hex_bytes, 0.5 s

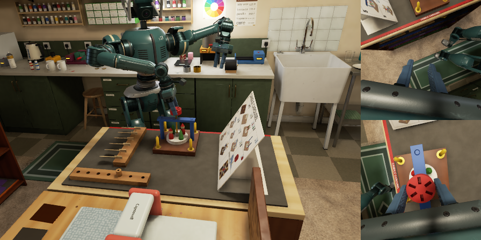R -47 532 1115, 26 96 -4, -10 -1 -99, 56. L 196 404 1402, -22 95 -22, -71 0 71, 32. Base. Camera 734, -2 47 88, 100 5 0

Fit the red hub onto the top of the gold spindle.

7F27FE837800800800675800800800800800800B50800800800
